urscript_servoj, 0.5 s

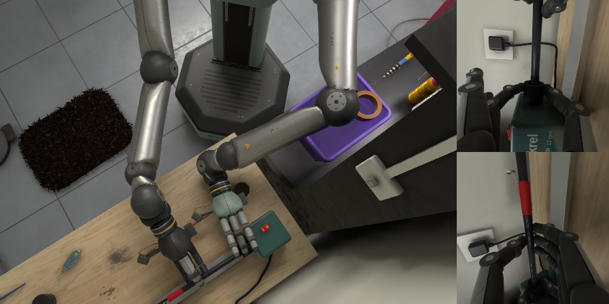R joints 54 -17 13 45 -29 -46 163, 854 76 71, 63 61 -48, -33 -35 -88, 8, tips 0 -18 144, 23 8 146, 0 8 146, -23 8 146. L joints 79 18 -107 79 -26 -97 137, 762 175 71, 83 55 -4, -4 -1 -100, 27, tips 0 24 144, 23 -86 142, 0 -20 145, -23 -78 145. Torso joints 588. Camera 771 132 1011, -26 -5 -97, -21 98 1
servoj([0.9477, -0.3039, 0.2205, 0.7818, -0.5132, -0.8101, 2.8449]) # right
rq_move(239) # right
set_thumb([0.000, -0.018, 0.144]) # right
set_index([0.023, 0.008, 0.146]) # right
set_middle([0.000, 0.008, 0.146]) # right
set_ring([-0.023, 0.008, 0.146]) # right
servoj([1.3714, 0.3118, -1.8604, 1.3727, -0.4499, -1.6894, 2.3986]) # left
rq_move(201) # left
set_thumb([0.000, 0.024, 0.144]) # left
set_index([0.023, -0.086, 0.142]) # left
set_middle([0.000, -0.020, 0.145]) # left
set_ring([-0.023, -0.078, 0.145]) # left
set_torso([0.588])

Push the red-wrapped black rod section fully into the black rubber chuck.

servoj([0.9395, -0.3086, 0.2174, 0.7954, -0.5132, -0.8156, 2.8461]) # right
rq_move(255) # right
set_thumb([0.000, 0.009, 0.130]) # right
set_index([0.023, -0.006, 0.140]) # right
set_middle([0.000, -0.008, 0.139]) # right
set_ring([-0.023, -0.008, 0.139]) # right
servoj([1.3732, 0.3138, -1.8609, 1.3766, -0.4506, -1.6888, 2.3982]) # left
rq_move(231) # left
set_thumb([0.000, -0.004, 0.132]) # left
set_middle([0.000, 0.018, 0.124]) # left
